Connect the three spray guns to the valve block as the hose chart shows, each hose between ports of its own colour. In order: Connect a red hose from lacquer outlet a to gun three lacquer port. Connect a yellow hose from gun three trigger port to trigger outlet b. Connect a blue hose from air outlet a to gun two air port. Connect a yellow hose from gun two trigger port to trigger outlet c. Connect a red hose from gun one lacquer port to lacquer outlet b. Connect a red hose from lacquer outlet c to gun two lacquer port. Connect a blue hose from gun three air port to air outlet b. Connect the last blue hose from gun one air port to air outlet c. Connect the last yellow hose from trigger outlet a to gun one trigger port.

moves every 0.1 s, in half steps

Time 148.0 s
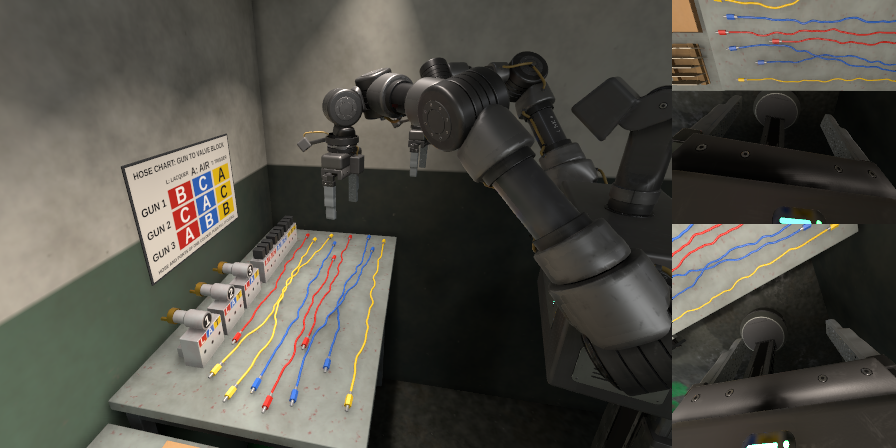C523 R562574518500600500543500591110e625507507 L502574435500600500543500590110e546516386

hold
R500496500 L500496500
R500488500e500490500 L500490500e500490500
R501478498e500478500 L500478500e498478499
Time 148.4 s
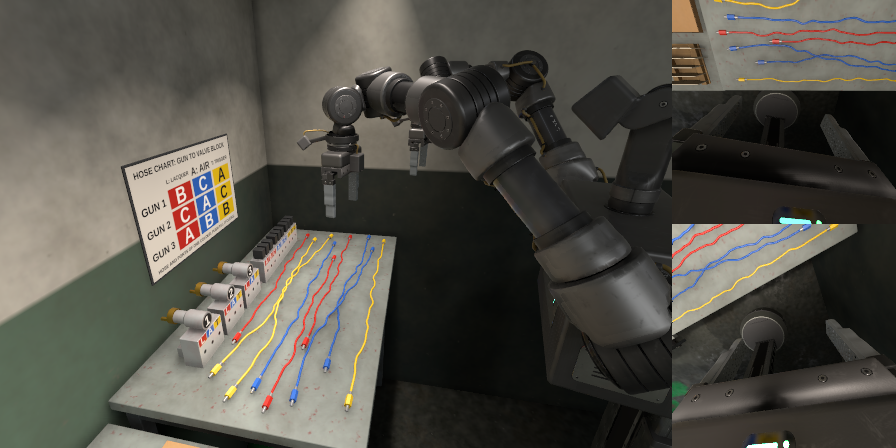C523 R562574518500600500543500590110e625507507 L502573435500600500543500590110e547516386

R501468498e501466502 L501468498e496466499
R501458498e500458500 L501458498e500458500
R500450500e499454498 L500450500e505454504
R500446500e498452493 L500444500e510454507
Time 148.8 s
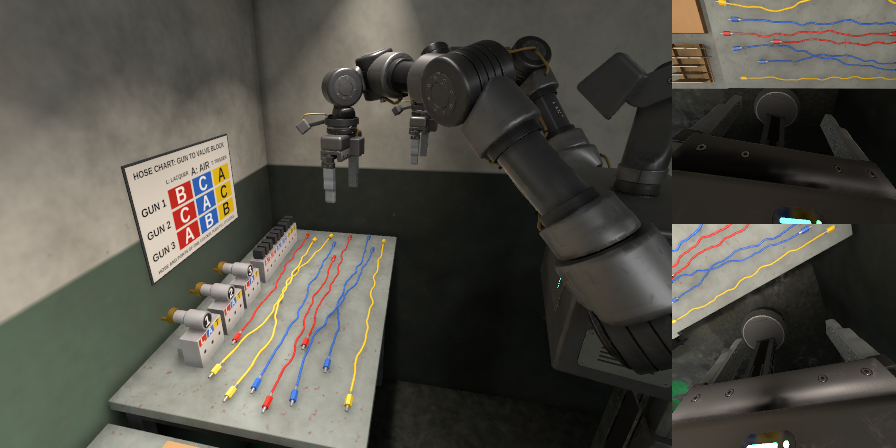C523 R562564518500600500543500591110e625498507 L502563435500600500543500590110e547507386

R500450500e499454496 L500450500e505456504
R500452500e499454498 L500452500e504456501
R500458500e499458502 L501458498e498456499
R500458500e500456500 L500456500e498456499
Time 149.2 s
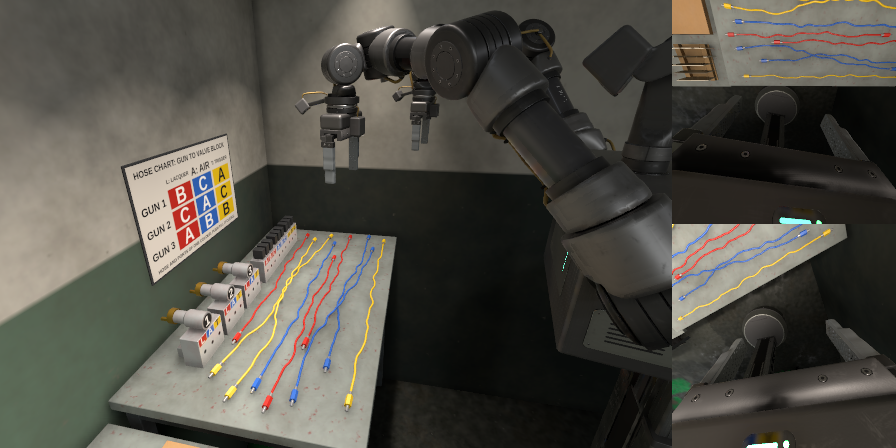C523 R562555518500600500543500591110e625489506 L502554435500600500543500591110e548498387

R501456498e500456500 L500456500e498456499
R501452498e501454498 L500454500e502456501
R500456500e500458500 L501456498e500456500
R500456500e500458500 L501456498e500458500
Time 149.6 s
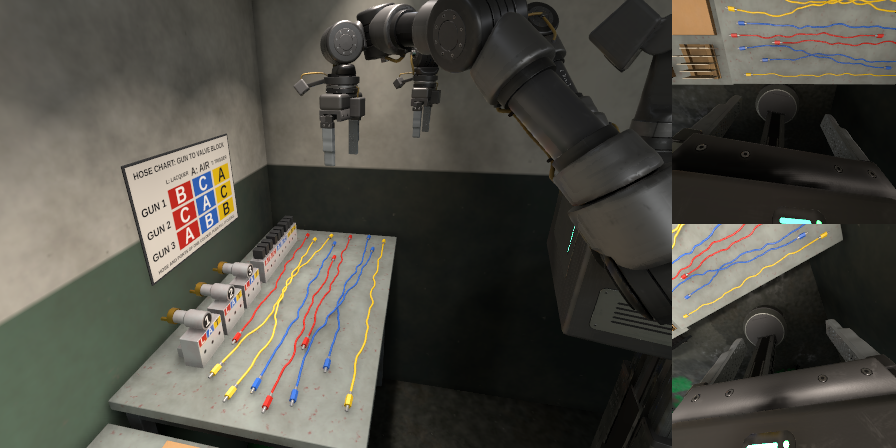C523 R562545518500600500543500591110e625480506 L502544435500600500543500590110e548489387

R500458500e499458502 L500458500e498456499
R500458500e502456501 L500458500e498456499
R500458500e500458500 L500458500e498456499
R501456498e500458500 L500456500e500456500
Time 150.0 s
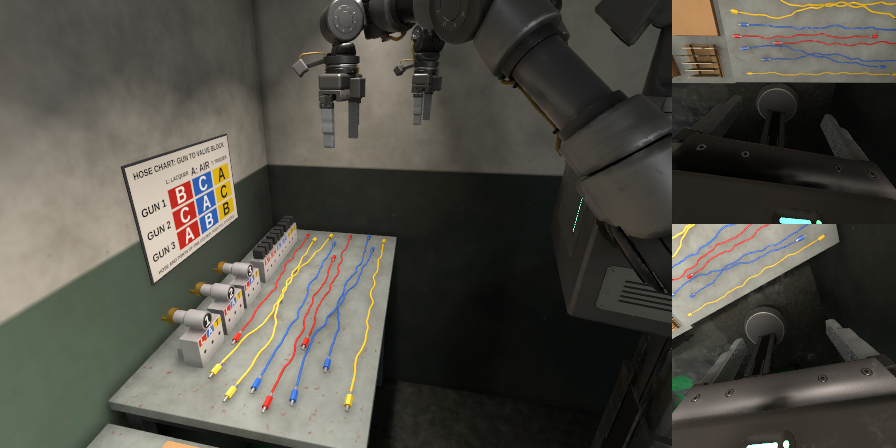C523 R562536518500600500543500590110e625471506 L502535435500600500543500591110e548480387

R501456498e500456500 L501456498e502456501
R500458500e500458500 L501458498e498458499
R500458500e500458500 L500458500e500458500
R500458500e500458500 L500458500e500458500
